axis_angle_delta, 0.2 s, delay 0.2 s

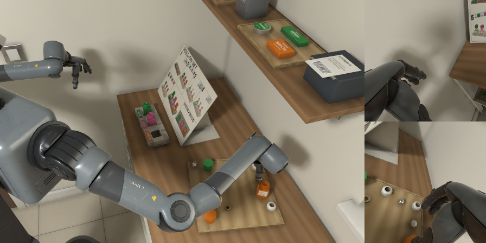R 528 -608 143, 1 0 -100, 97 26 1, 54, tips 17 11 124, 27 82 124, 6 82 124, -13 40 66. L 544 236 237, 1 0 -100, -97 -26 -1, 96, tips 17 13 122, 29 -106 123, 6 -107 125, -18 -107 121. Camera -224 -674 1059, 64 33 -70, 48 -88 2

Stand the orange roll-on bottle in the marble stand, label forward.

right position: -0.4 -3.8 -2.7; rotation: 0.00 0.01 -1.00 1.5; gripper: 5.4; thumb: 0.0 0.0 0.0; index: 0.0 0.0 0.0; middle: 0.0 0.0 0.0; ring: 0.0 0.0 0.0
left position: 0.0 0.0 0.0
